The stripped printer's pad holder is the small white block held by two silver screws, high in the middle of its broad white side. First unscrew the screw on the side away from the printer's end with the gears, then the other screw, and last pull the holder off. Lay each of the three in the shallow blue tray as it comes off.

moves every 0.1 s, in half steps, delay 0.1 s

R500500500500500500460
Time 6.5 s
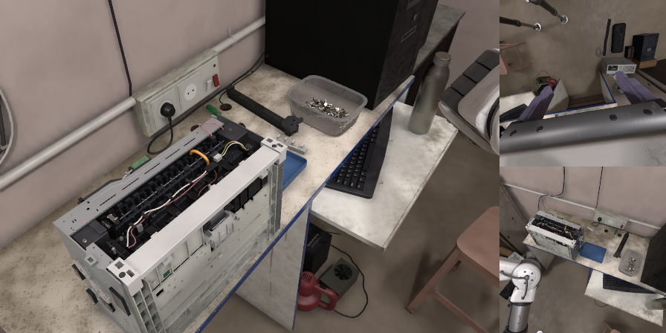C544 R555592262499600500440500420110e567567345

R488502515498508500460
R471506538496518499460
R450510570492532499500
R437512597488546500460
R429514612486554502463
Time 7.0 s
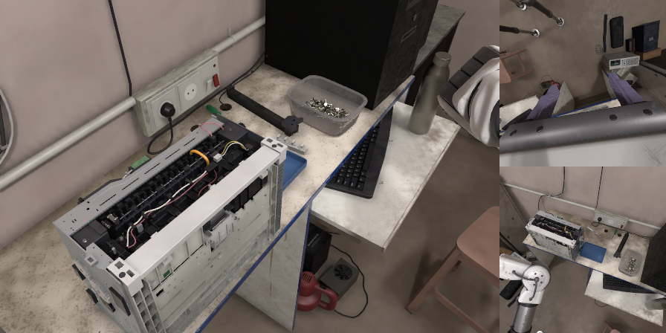C544 R546594275499600494424496435073e572572357

R430514618483556504500
R434514618483558506500
R438514621481560506500
R440514621481562508500
R441512623481562508500
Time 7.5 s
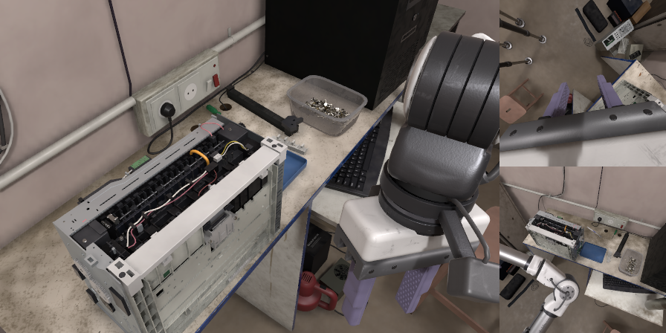C544 R529597306488597480402485484050e589582377

R445510626481562510500
R447510628478564511500
R450510631478564511500
R454510631480564513500
R456510633480564513500
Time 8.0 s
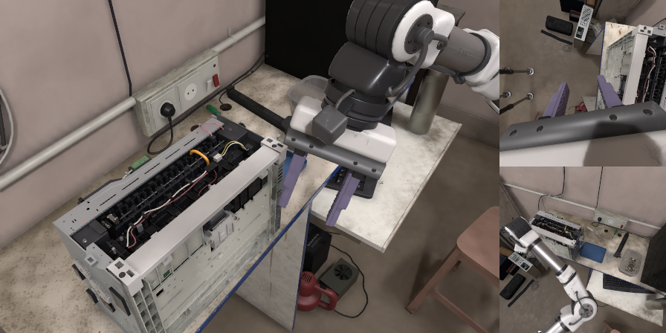C544 R516599340465590475413478543050e606592388

R460510634480562513500e549538523
R464510636480562515500
R466510637482562516500
R469510639482560516500
R473510640484560516500
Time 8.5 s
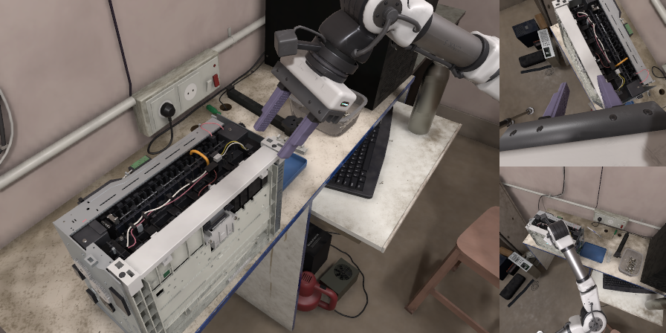C544 R506602376442580485453482586050e618600393

R479512642485560518500
R483514641485558518500
R485516641487556519500
R489518642489556519500
R493518642494556517500
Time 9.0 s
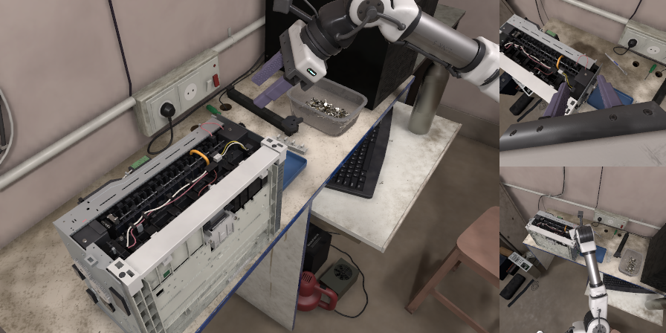C544 R502605413428569509505492600050e624605394

R497520643496556518500e500522500
R501522643497556520500
R503526642499556520500
R505526642506556519500
R506526640510556517500
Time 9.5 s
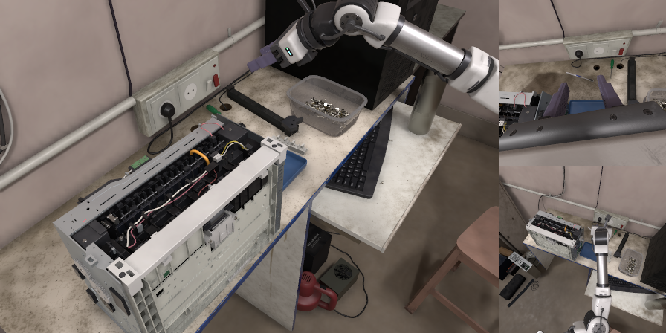C544 R503612451431557544554500584050e622610394

R504524622512548516500
R500518589513536512500
R497508550511522508500
R496502518
hold
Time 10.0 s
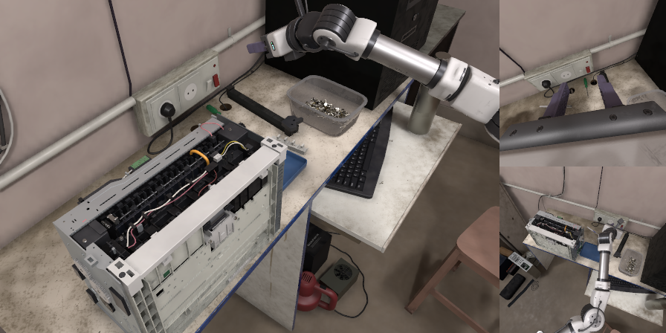C544 R504616472442547566575500566050e616611393

hold
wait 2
R498498500
R496498499
hold
hold
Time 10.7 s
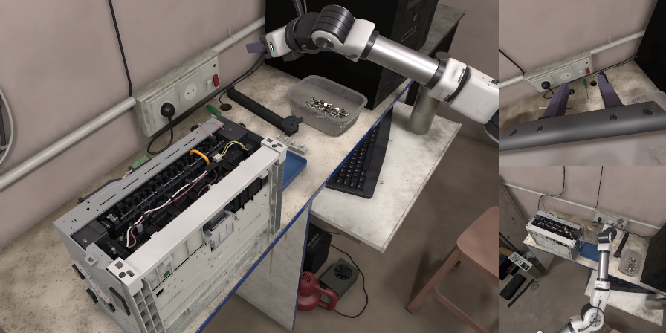C544 R504616472442547566575500566050e615611393

hold
R500502500
R500512500e500512500
R500524500e500526500
R500538500e500538500
R500546500e500548500
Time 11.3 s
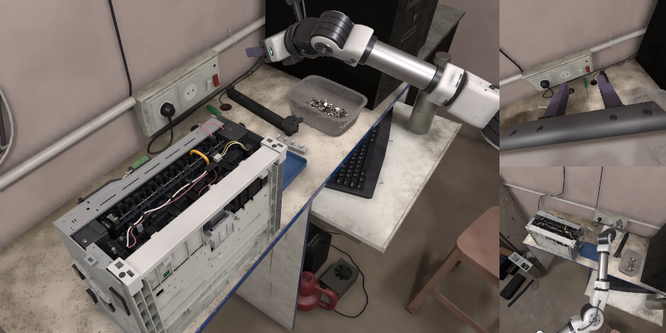C544 R504621472442547566575500566050e615616393

R500554500e502552500
R500562500e502556500
R500556500e502552500
R500550500e500550500
R500544500e500546500
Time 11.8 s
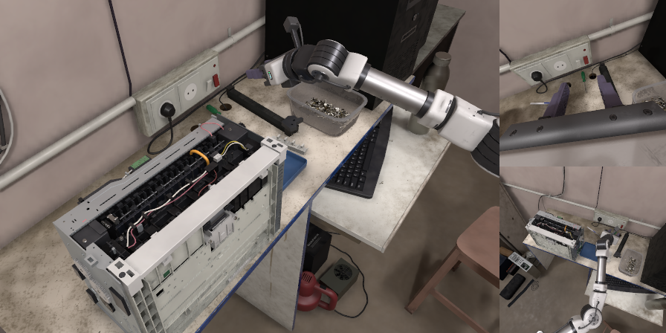C544 R504635472442547566575500566050e615630393

R500548500e500548500
R500546500e500548500
R500548500e500548500
R500544500e500544500
R500544500e500544500
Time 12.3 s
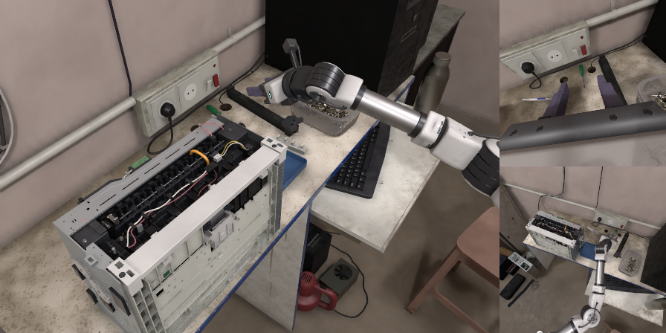C544 R504647472442547566575500566050e615642393

R500544500e500544500
R500544500e500544500
R500542500e500542500
R500538500e500540500
R500528500e498534500
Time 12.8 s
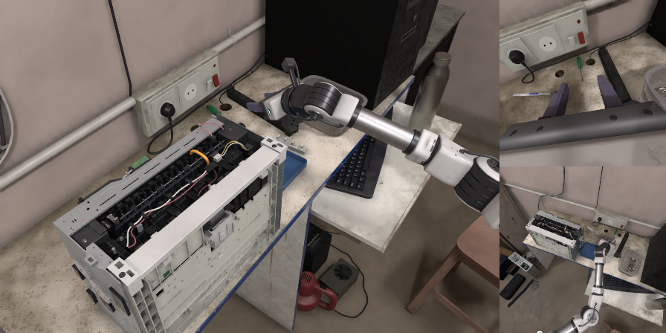C544 R504658472442547566575500566050e615653393

R500516500
hold
hold
hold
R500502500
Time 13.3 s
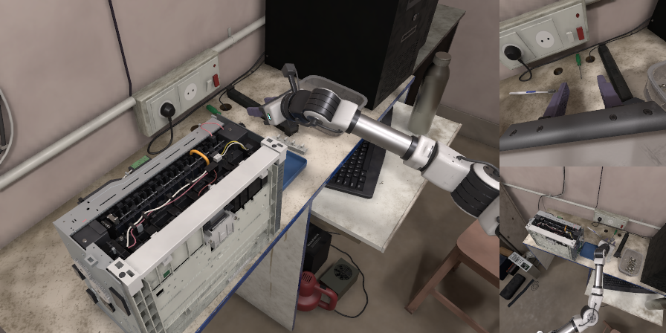C544 R504660472442547566575500566050e615656393

hold
R493508493495498495520
R478524481486494486500
R468536469481488479500
R466538465479488477500
R468538466479488477500
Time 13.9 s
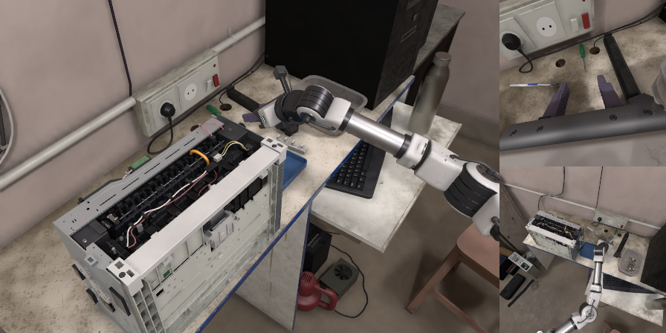C544 R499666468443559557571499571057e606653390

R466536465479488475500
R468534468479488477500
R472532470481488479500
R477530473482490482500
R488538480489494489500
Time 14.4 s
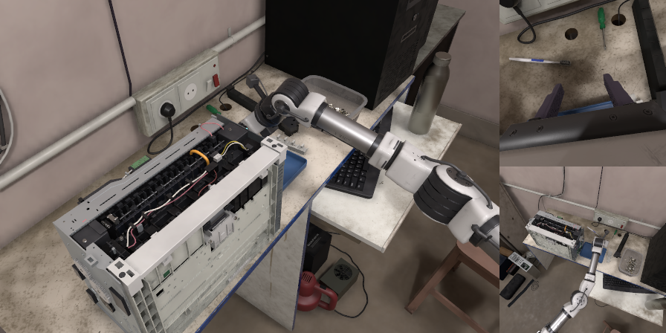C544 R490675459452579538562500578070e584645379

R497544492
R508546503
R502534500
R502520498
hold
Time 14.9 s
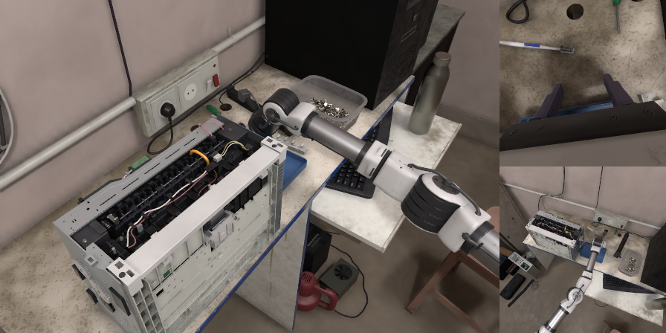C544 R489685457454582535561500580070e586650380

hold
hold
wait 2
R502500502
hold
hold
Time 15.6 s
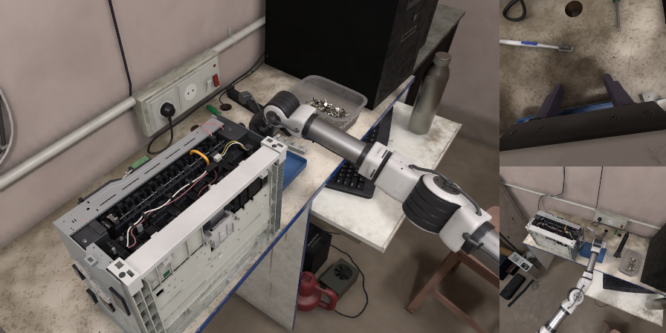C544 R490685457454582535561500579070e586651380

hold
R511502491
R522502483
R533502478
R532502474
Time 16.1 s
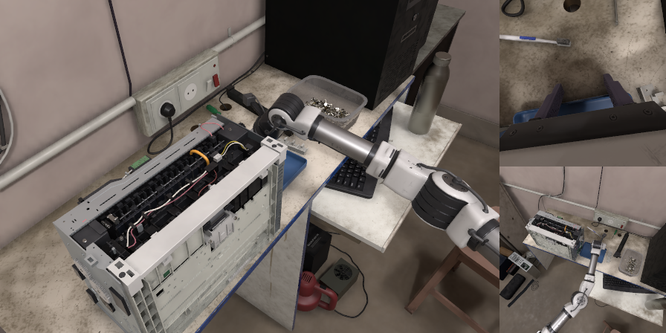C544 R494685454454582535561500579070e596654386

R531502476498500500500
R527504479
R518502484
R511502491
hold
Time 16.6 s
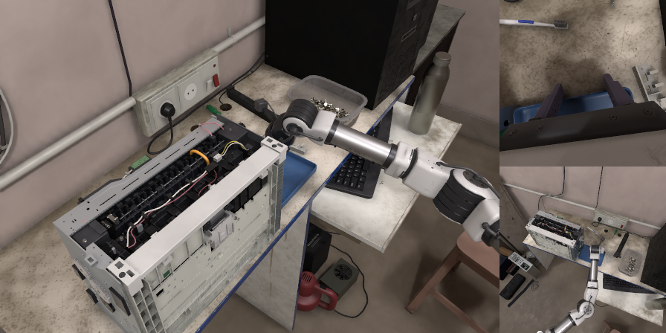C544 R500685450454582535561500579070e606657390

R502502500
hold
hold
R496490501
R491476509502500500490
R483460534511504510500
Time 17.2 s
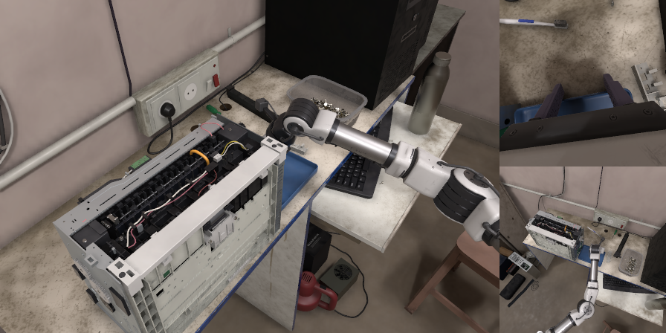C544 R499683450454582535561500579070e605655390

R478450560519510521470
R475460569523512525500
R475474565525512525460
R477484566525512525469
R479484566525512525500
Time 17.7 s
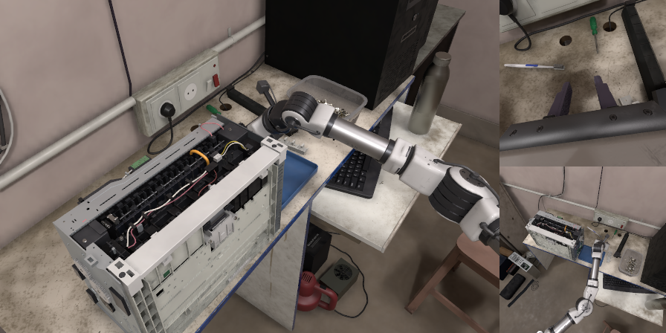C544 R494674467444563554569499573026e602655389

R479482564525512525500
R478480562527512526500
R479480564527512526500
R480482560523512523500
R489490537516508516500
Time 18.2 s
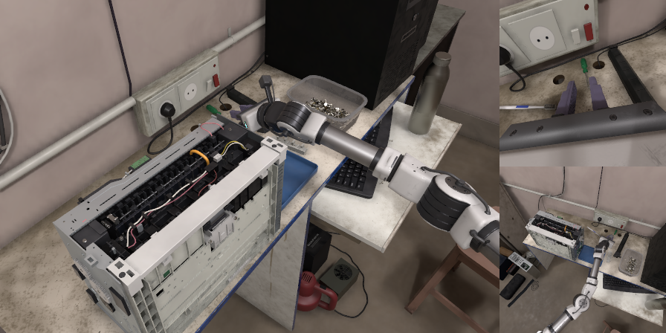C544 R488670483440537571577500564024e593657384

R494496513
hold
R498498500
hold
hold
